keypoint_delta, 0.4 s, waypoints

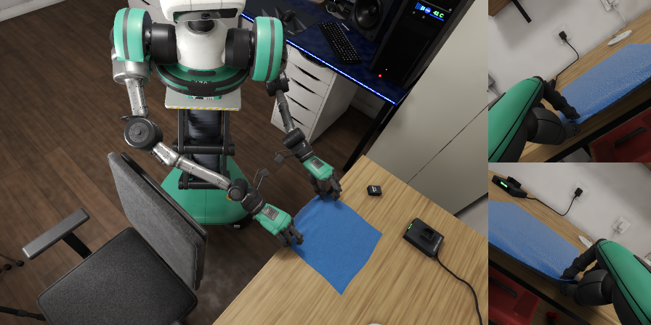R 219 893 360, 44 86 -24, 70 -50 -51, 14, tips 14 41 125, 21 51 126, 4 89 125, -12 62 122, -28 63 110. L 353 895 507, 31 83 -46, -57 55 61, 17, tips 15 -38 125, 22 -50 126, 4 -90 125, -13 -52 122, -29 -90 109. Camera 1758, 7 82 57, 100 -9 0

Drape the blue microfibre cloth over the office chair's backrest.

R505464495510494493491508507t503515495i499490496m500498500r500500499l500503500 L505464495510490490491508511t503477491i498513495m500507500r500489499l501500500
